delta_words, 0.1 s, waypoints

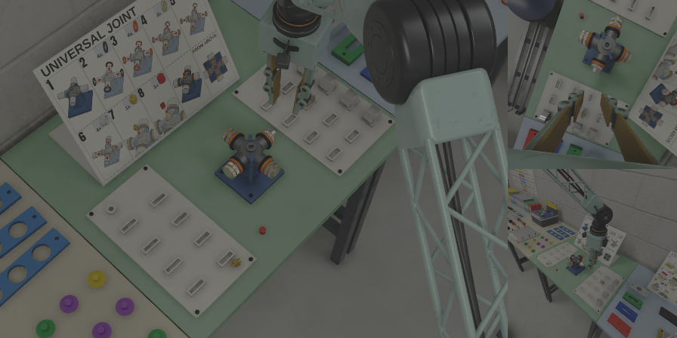R 110 1223 914, 0 100 0, -89 0 45, 44. Base. Camera 1359, 3 86 51, 100 -3 0

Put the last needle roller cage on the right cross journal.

R right 33 down 20 away 27 ccw 28 open 1 B500501500
